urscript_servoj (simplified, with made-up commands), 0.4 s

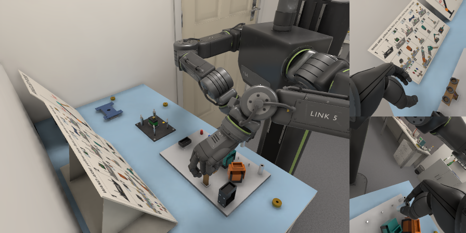R joints 89 -11 -88 82 116 -66 -51, 299 229 111, 1 1 -100, -75 66 0, 3, tips 13 28 105, 13 49 106, 5 38 54, -9 34 49, -18 34 45. L joints 133 82 -126 123 73 -64 44, 473 338 153, 0 0 -100, -100 1 0, 33, tips 13 -16 104, 20 -62 105, 6 -62 106, -8 -34 55, -18 -33 50. Torso joints 573. Base. Camera 634 656 557, -21 -79 -57, -96 29 -4
right: servoj([1.5551, -0.1964, -1.5347, 1.4364, 2.0249, -1.1565, -0.8826])
right: rq_move(247)
right: set_thumb([0.013, 0.028, 0.105])
right: set_index([0.013, 0.049, 0.106])
right: set_middle([0.005, 0.038, 0.054])
right: set_ring([-0.009, 0.034, 0.049])
right: set_little([-0.018, 0.034, 0.045])
left: servoj([2.3154, 1.4245, -2.2015, 2.1428, 1.2729, -1.1213, 0.7743])
left: rq_move(152)
left: set_thumb([0.013, -0.016, 0.104])
left: set_index([0.020, -0.062, 0.105])
left: set_middle([0.006, -0.062, 0.106])
left: set_ring([-0.008, -0.034, 0.055])
left: set_little([-0.018, -0.033, 0.050])
set_torso([0.573])
set_base([0.000, 0.000, 0.0000])

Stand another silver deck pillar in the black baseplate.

right: servoj([1.6516, 0.0629, -1.5468, 1.5053, 2.1456, -1.1752, -0.9303])
right: rq_move(253)
right: set_thumb([0.014, 0.038, 0.102])
right: set_index([0.014, 0.040, 0.103])
right: set_ring([-0.009, 0.034, 0.048])
right: set_little([-0.018, 0.035, 0.044])
left: servoj([2.2809, 1.4281, -2.1572, 2.1417, 1.2749, -1.1331, 0.7695])
left: set_index([0.019, -0.062, 0.106])
left: set_ring([-0.008, -0.034, 0.056])
left: set_little([-0.018, -0.033, 0.049])
set_torso([0.571])
set_base([0.000, 0.000, -0.0003])
